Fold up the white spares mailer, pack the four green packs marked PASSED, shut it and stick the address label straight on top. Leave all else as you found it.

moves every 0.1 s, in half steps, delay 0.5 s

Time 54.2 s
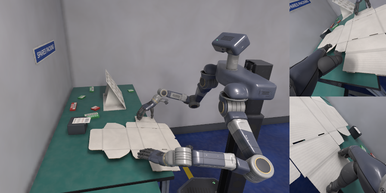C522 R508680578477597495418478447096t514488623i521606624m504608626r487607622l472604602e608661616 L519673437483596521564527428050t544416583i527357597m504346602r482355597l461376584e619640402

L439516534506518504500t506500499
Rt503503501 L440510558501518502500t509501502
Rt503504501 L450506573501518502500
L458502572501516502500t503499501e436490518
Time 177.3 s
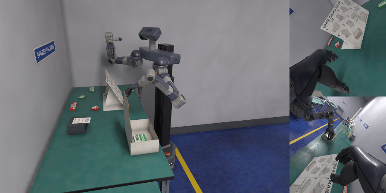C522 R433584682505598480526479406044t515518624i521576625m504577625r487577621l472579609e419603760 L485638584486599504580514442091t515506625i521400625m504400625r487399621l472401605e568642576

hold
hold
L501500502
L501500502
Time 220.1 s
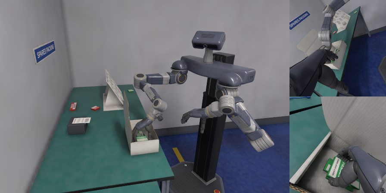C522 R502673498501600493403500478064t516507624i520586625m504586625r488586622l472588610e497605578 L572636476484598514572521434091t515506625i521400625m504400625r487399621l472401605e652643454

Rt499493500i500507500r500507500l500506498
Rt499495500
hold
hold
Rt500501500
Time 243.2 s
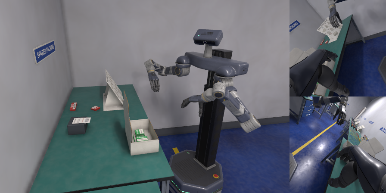C522 R528635616505598480525479405069t515505624i521589625m504589625r488589622l473591608e550621711 L581635523485598515569521431096t515512623i521395624m504394625r487394621l472396603e660643497

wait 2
B501502499
B505508495
B511518488
B517528482
B522537477
L501502493 B527544472
B530549468
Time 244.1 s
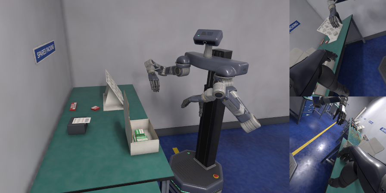C522 R528635616505598480525479405069t515505624i521589625m504589625r488589622l473591608e550621711 L581635523485598515569521430096t515512623i521395624m504394625r487394621l472396603e660643497

B533552466
B534554464
B535555464
B533553465
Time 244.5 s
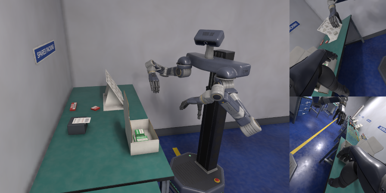C522 R528635608504598479520479404069t515505624i521589625m504589625r488589622l473591608e554621702 L576635512486598515565521427096t515512623i521395624m504394625r487394621l472396603e654643483

B531550468
B528545471
B524538475
L502498505 B518530480
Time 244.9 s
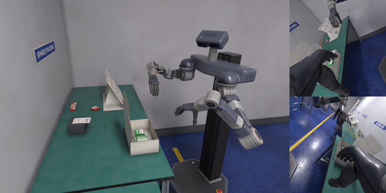C522 R526635591502598479510479403069t515505624i521589625m504589625r488589622l473591608e563621682 L565635491488598517557521421096t515512623i521395624m504394625r487394621l472396603e639643454

B512521486
B507511493
hold
hold
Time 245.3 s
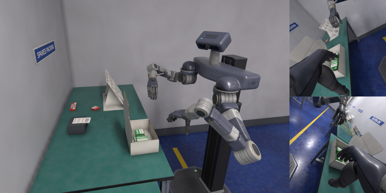C522 R523635575500598479500479402069t515505624i521589625m504589625r488589622l473591608e569621662 L551635472489598518549521415096t515512623i521395624m504394625r487394621l472396603e621643427

hold
hold
hold
hold
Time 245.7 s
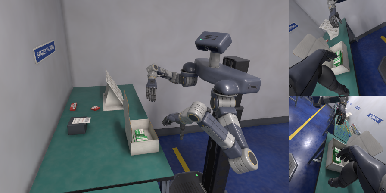C522 R521635568499598479496479402069t515505624i521589625m504589625r488589622l473591608e571621653 L545635464490598519545521413096t515512623i521395624m504394625r487394621l472396603e613643416

hold
hold
hold
hold
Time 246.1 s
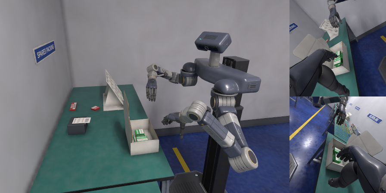C522 R521635569499598479496479402069t515505624i521589625m504589625r488589622l473591608e571621653 L545635465490598518545521413096t515512623i521395624m504394625r487394621l472396603e613643417

hold
hold
hold
hold
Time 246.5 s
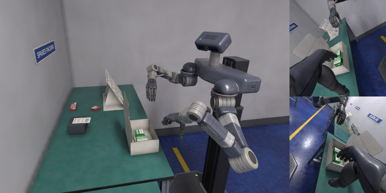C522 R521635569499598479496479402069t515505624i521589625m504589625r488589622l473591608e571621653 L545635464490598518545521413096t515512623i521395624m504394625r487394621l472396603e613643417

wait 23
R462500504497516484500t500506500i500494500m500495500r500495500l500493501 L470512531498476496500
R422500507495534465500t500513500i500487500m500488500r500488500l500488501 L438526563496452491500
R407500507495538459500t500507500i500493500m500492500r500492500l500494500e441470491 L425532578493442490500
R407500509493538459500t500511500i500495500m500498500r500494500l500496500e444470488 L425530578494442492500
R410500510493540459500t500501500i500497500m500497500r500497500l500498500e450474487 L430528578495442494500
R414500508494540461500t500503500m500496500 L432528577495442494500
R414500508495540460500t501513498i500492499m500494499 L429526576495442494500
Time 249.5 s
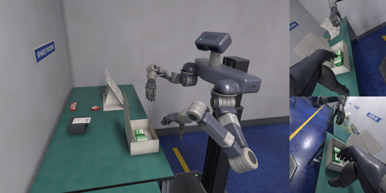C522 R518635569503598478490479403067t515505624i521588625m504588625r488588622l473590609e569621653 L542636467490598517552520417096t515512623i521395624m504394625r487394621l473396603e612643417

R409502508495540460500t500501500i500499500m500498500 L426528575495440494500
R403508500495536465500e436482465 L425528578495440494500
R398512487496528471500e426482452 L428530574496444495500
R397516472497518484500e417492437 L443546559497454497500
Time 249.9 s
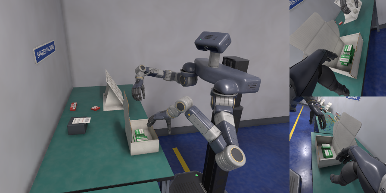C522 R498635570526592469456483412047t515517624i521578625m504581625r488579622l473581609e556615651 L526644483493599509583510445096t515512623i521395624m504394625r487394621l473396603e595637414

R403522456i500501500e415498424 L461566540497468497500
R413526443e420498415 L480582520497482499500
R426530437501500502500 L495590504
R465536428500500500500 L501586497
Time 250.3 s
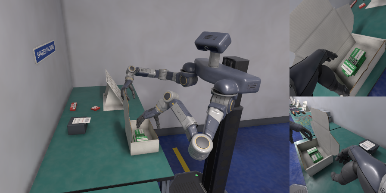C522 R478636571541580456430497429040t515520624i521575625m504576625r488577622l473579609e543611644 L510650499498600503599503486096t515512623i521395624m504394625r487394621l473396603e563630426

R506544421498500501500 L501578497e525532497
R525546419496500500500 L503564501e519522498
R530544425 L504546500e514518498
R531528453 L504526498
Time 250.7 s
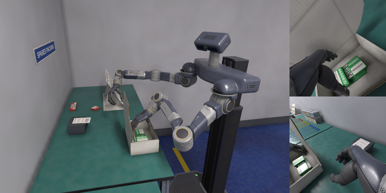C522 R456640562544575451424502435043t515518624i521576625m504576625r488577622l473579609e526610629 L500664508501600499599499511096t515512623i521395624m504394625r487394621l473396603e552633439

R531510486 L504522498
R531504501
R534502502
R541498503498500501500e524502533 Lm501500502
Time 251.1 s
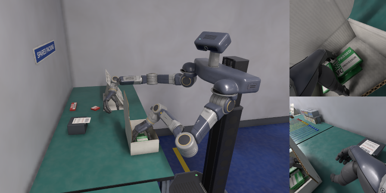C522 R453649546545574450424502435043t515518624i521576625m504576625r488577622l473579609e521615620 L500681508500600499599500511096t515512623i521395624m504394625r487394621l473396603e557640439

R550496504e531500539
R554494498496500500500e531508534 Lt501498501m501499502
R552492490494500496500t502496500e528512527
R545484478489498490500t503494501e514512511
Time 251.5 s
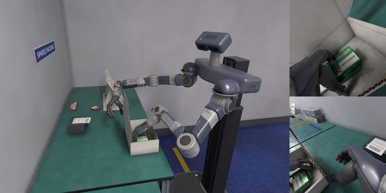C522 R460653540545574450424502435043t515518624i521576625m504576625r488577622l473579609e523618623 L500682508497600499599503511096t515513622i521395624m504394624r487394621l473396603e558641439

R535474467483498486500t504494501e504514500 Lm501498502
R522468462479500483500t505495501 Lt501498500
R511462460478500481500t506497501
R502460462478500479500 Lt501498500
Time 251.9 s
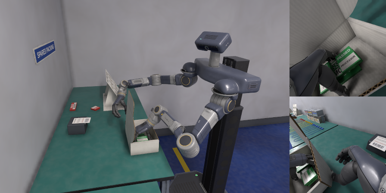C522 R470653541544573448424500435039t512522624i521576625m504576625r488577622l473579609e530619630 L499682508497600499599503512096t515514622i521395624m504395625r487394621l473396603e558641439

R501460462478500479500t503502500r500497500l500498500
R498464461475500478500t501510499i500497500m500498500r500494500l500494500 Lt501496501
R495470465478502479500t501511499i500496500 L504520498t501496501m501498501
R493486503497502497500e498492501 L504502498t501495501
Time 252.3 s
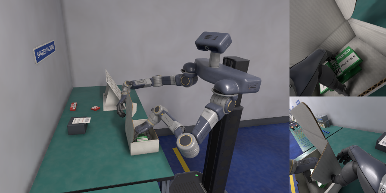C522 R478648535551563441424499435046t513515624i521577625m504576625r488577622l473579609e532622631 L500682508497600499599503512096t515513623i521395624m504394625r487394621l473396603e558641439

R491500548516500515500t502507499i500496499m500498499r500497500l500497500e508466527 L502480499
R491502577524500520500t501507499i500495499m500497499r500497500l500497500e517460538 L502454499
R492500585524500520500t500504500m500497500e518464536 L505434502t500503500m500501500
R495494590522500519500i500500501m500502501r500507500l500507500e523466536 L505422502t499504500m499502499
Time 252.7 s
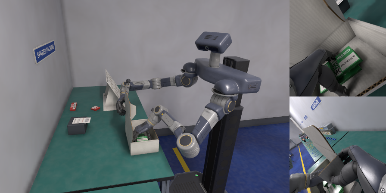C522 R479638527559543432424500434047t515513625i521577625m504576625r488575622l473577609e529627626 L500682508497600499599503512096t515513622i521395624m504394625r487394621l473396603e558641439

R499496595519500518500t499493501i500505501m500505501e527472536 L504418500
R511502594519500518500e538478540 L504420498
R513504558514500511500m500502500 L504450498
R508502518 L503482501
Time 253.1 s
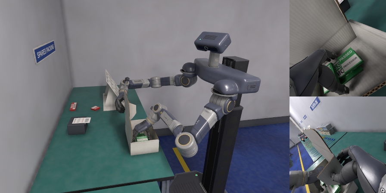C522 R476638534557550434424500435035t516523624i521572625m504573625r488570622l473572609e530623630 L500677508499600500599501512096t516508623i521395624m505392626r487394621l473396603e556639439

hold
hold
L503500497
hold
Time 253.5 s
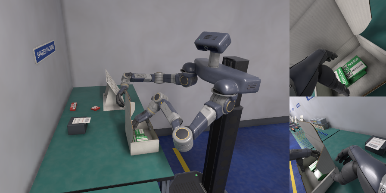C522 R475638555548566443424499435040t515520625i521575625m504576625r488576622l473578609e538616639 L500660508500600500599500511096t515512623i521395624m504394625r487394621l473396603e551631439

L502498499
R508500512503500503500 L502488499
R513502529507500506500 L503472497
R512502527507500506500 L505474498
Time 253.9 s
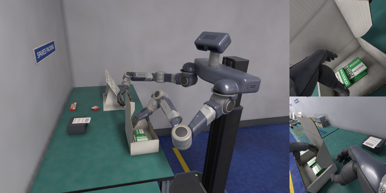C522 R476638558547568444424500435043t515518625i521576625m504576625r488577622l473579609e539616640 L500658508500600500599500511096t515512623i521395624m504394625r487394621l473396603e550630440

R508500512 L504488498
hold
hold
hold
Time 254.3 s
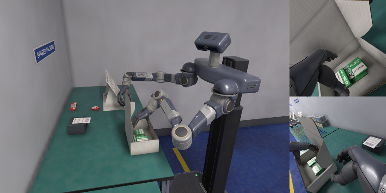C522 R476639559547569445424500435043t515518625i521576625m504576625r488577622l473579609e540616641 L500657508500600500599500511096t515512623i521395624m504394625r487394621l473396603e550630440

R504498498
hold
R505496498 L503500497
hold
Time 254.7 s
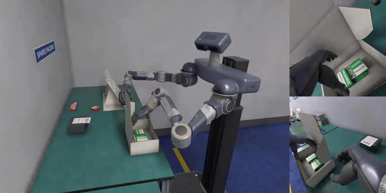C522 R478639563545572447424500435043t515518625i521576625m504576625r488577622l473579609e542615643 L501654508500600500599500511096t515512623i521395624m504394625r487394621l473396603e549628440

R503498497
hold
hold
R539494509504486523500t500495500i500505500m500505500r500505500l500505500 L524480465507520506500t500493501i500506501m500506500r500507500l500504503
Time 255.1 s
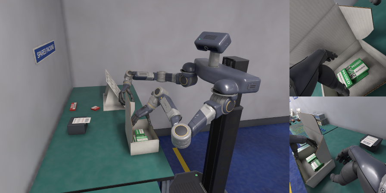C522 R478639563545572447424500435043t515518625i521576625m504576625r488577622l473579609e542615642 L501654508500600500599500511096t515512623i521395624m504394625r487394621l473396603e549628440

R574490519510472546500t500487500i500513500m500513500r500513500l500510500e557508534 L543460430513542509500t500487501i500512501m500512500r500513500l500509505e593516403
R592486520511466554500t500479500i500521500m500521500r500518500l500516497e571508536 L555452412513550509500t500486501i500512500m500512500r500513500e621520397
R594486519511466554500t500475499i500521500m500525500r500521500l500517494e573514531 L555452412513550509500i500507499m500512500r500513500l500506503e629526420
R591490518511468554500t500482498i500515499l500515493e577520525 L547454415515550509500i500508499m500512500r500513500l500508503e628530442
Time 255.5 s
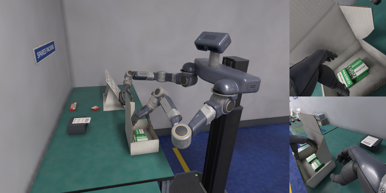C522 R478639562545572447424500435043t515518625i521576625m504576625r488577622l473579609e542615643 L500654508500600500599500511096t515512623i521395624m504394625r487394621l473396603e550628440

R588496504514474551500i500509498r500509500e574520519 L541456416515548509500i500512500m500512500r500513500l500509502e615530463
R571504457519498533500r500506499e541488514 L526462407521534504500t500498498i500512500m500512500r500511500l500510501e591526483
R551512409523524516500e489442509 L508472400528520494500t500492499i500506500m500505500r500505500l500507500
R536514396518534505500e449410499 L492484409529508487500t500489500i500505500m500505500r500503500l500505500
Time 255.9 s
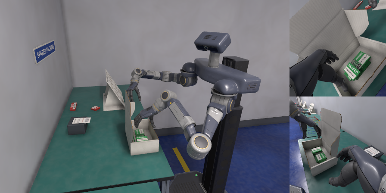C522 R492638567528587460441482421076t515502625i521593626m504593626r487592622l472592608e553617648 L509646494495600508598506482078t515500624i521408626m504406625r487406621l472404607e566631424

R526512403512532501500r500501500e420404483 L482494427526496484500t500489500l500504500
R520510414511532500500e397424461 L477500440522490481500t500494500i500506500m500504500
R519510417510532498500e372460430 L476500443520488480500t500501500i500501500m500501500l500501500
R519510410510534498500e354472399 L473498440522488481500t500495500i500503500m500501500l500501500
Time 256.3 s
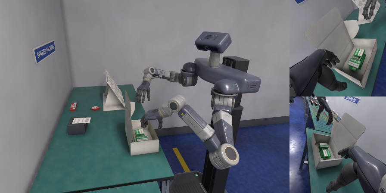C522 R508638563502596474455478414096t515488623i521603625m504606626r487605622l472604602e567619653 L516637475495597524589515456060t515495625i521420625m504420625r487422621l473416609e591637415

R518512404511536500500e351462359 L471502436524488480500t500498500i500498500m500499500
R505518404511540500500e370464333 L461506438522488481500t500498500i500499500
R469530411512544497500e403480342 L438510449518488485500
R438544425510544493500e437504366 L413514467513492490500
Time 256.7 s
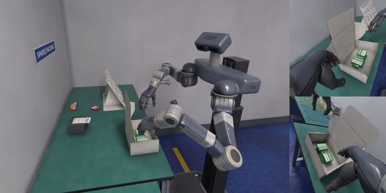C522 R513641543496599485435486425096t515488623i521604625m504606626r487607621l472605602e551600649 L512636460506590542591512461044t515484624i521425625m504424625r487423621l473420609e594639415

R428558447506538493500e464526405 L403516489506496493500
R436572470502528495500e480540441 L402518507
R462588489500514496500e491550469 L411522522
R488598499499504498500 L427528537499500503500
